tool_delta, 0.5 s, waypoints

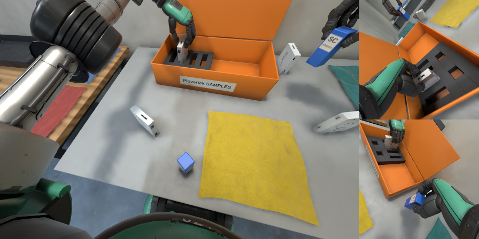R 357 157 303, 0 100 -2, -32 2 95, 25, tips 15 28 124, 21 68 125, 4 69 125, -12 64 122, -28 66 109. L -3 260 517, 5 100 8, -95 2 32, 15, tips 16 -33 124, 21 -63 125, 5 -64 125, -12 -62 122, -28 -62 109. Base. Head 12 44. Camera 360, -5 86 51, 100 6 0

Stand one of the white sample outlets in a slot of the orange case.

R500500501500500499485t502515496i500491498m499495498r500500500l500501500 L501499510500500500486t501486495i500510497m500502499r500502499l500498500
